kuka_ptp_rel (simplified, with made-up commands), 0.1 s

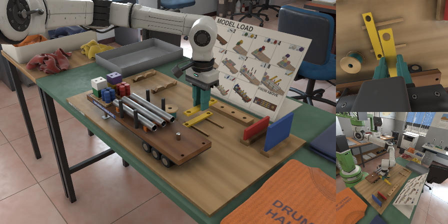R joints -19 78 97 87 -78 -83 -51, 774 -233 113, 0 0 -100, -31 -95 0, 21. Torso joints 446. Base. Camera -16 -607 606, 73 46 -51, 52 -85 -2

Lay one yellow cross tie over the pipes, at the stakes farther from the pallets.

PTP_REL {A1 -2.70, A2 0.70, A3 -0.33, A4 4.57, A5 -0.31, A6 -1.08, A7 -1.69}
GRIP(0.0)
